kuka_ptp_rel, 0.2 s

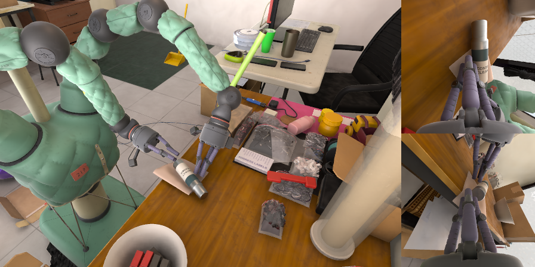R joints -48 39 52 93 51 -83 -108, 488 124 12, 98 -1 -17, 17 0 98, 14. L joints 10 34 24 71 30 58 -23, 603 108 23, 1 -72 -70, 8 -69 72, 12. Torso joints 42. Camera 846 -292 582, -39 65 -65, 85 52 0

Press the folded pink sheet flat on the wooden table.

R: PTP_REL {A1 0.18, A2 0.22, A3 -0.08, A4 -0.25, A5 -0.17, A6 0.06, A7 -0.09}
R: GRIP(14.3)
L: GRIP(12.4)
